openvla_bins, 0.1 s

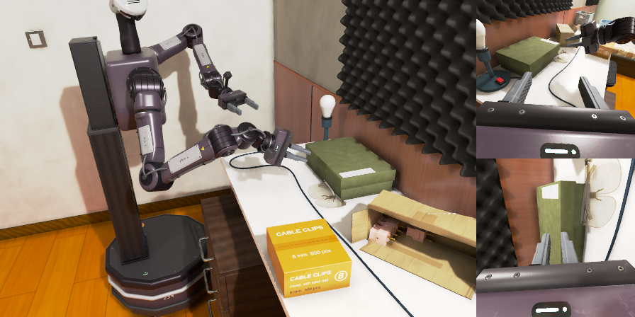R 212 -9 1114, 92 28 27, -35 90 27, 16. L 36 -193 1369, 63 50 -60, -78 33 -54, 75. Camera 1388, -7 -89 -45

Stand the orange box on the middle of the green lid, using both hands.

126 130 108 122 128 136 38 129 134 124 126 133 129 174
